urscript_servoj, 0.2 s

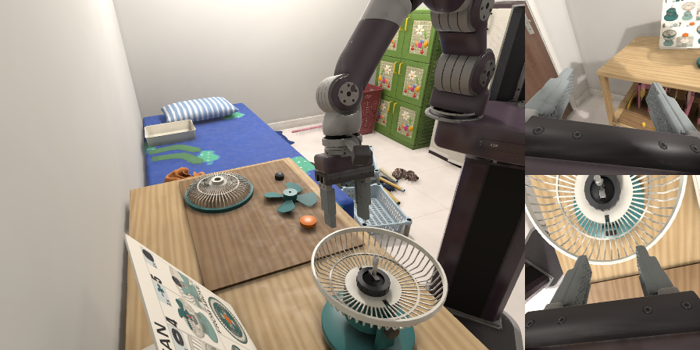R joints 25 28 26 86 25 38 88, 487 -329 200, 19 19 -96, 73 -68 1, 58. L joints 64 47 63 114 -77 -97 119, 318 222 181, 97 -21 -7, -22 -93 -30, 94. Torso joints 770. Base. Camera 983 -205 564, -75 -46 -48, -50 87 -5
servoj([0.4447, 0.4883, 0.4464, 1.5030, 0.4307, 0.6567, 1.5410]) # right
rq_move(96) # right
servoj([1.1170, 0.8179, 1.1001, 1.9949, -1.3500, -1.6862, 2.0818]) # left
rq_move(0) # left
set_torso([0.770])
set_base([0.000, 0.000, 0.0000])

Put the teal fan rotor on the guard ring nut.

servoj([0.6230, 0.3911, 0.5660, 1.5874, 0.7289, 0.5987, 1.2192]) # right
servoj([1.1149, 0.8177, 1.1001, 1.9952, -1.3473, -1.6877, 2.0819]) # left
set_base([0.000, 0.000, -0.0001])
